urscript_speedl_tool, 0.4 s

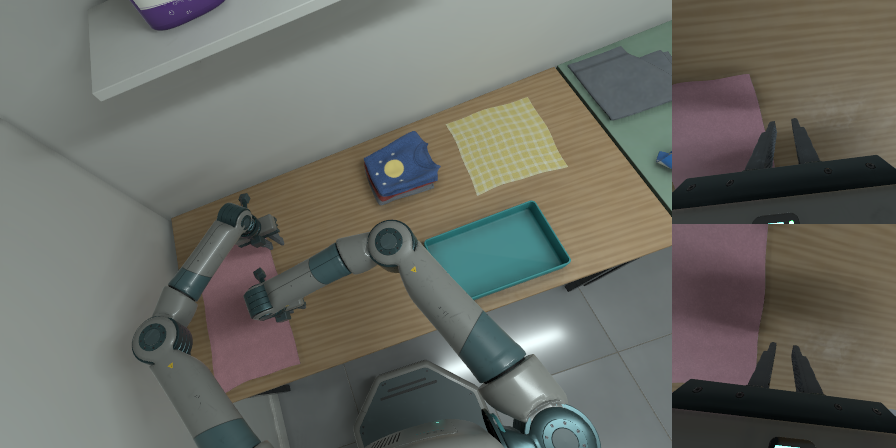R -347 1101 188, 2 99 11, 96 -5 29, 29. L -426 1101 395, 7 100 6, 95 -8 29, 29. Base. Camera 1207, -19 91 37, 98 20 0

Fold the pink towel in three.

speedl(in_tool([-0.052, -0.107, 0.047, 0.27, -0.18, 0.00]), a=5) # right
rq_move(197) # right
speedl(in_tool([-0.006, -0.094, 0.049, 0.35, -0.08, 0.00]), a=5) # left
rq_move(198) # left
set_base([0.000, 0.000, 0.000])
